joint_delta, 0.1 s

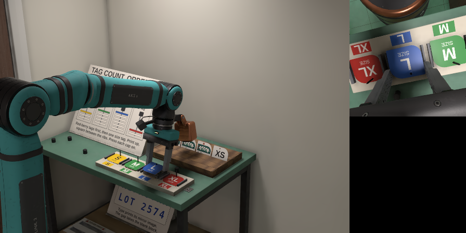R joints -11 -2 110 0 85 1, 563 98 39, -23 -4 -97, -18 98 1, 60. Camera -355 -1072 786, 60 71 -37, 76 -65 -2

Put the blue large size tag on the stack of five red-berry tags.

R500500501500498500515
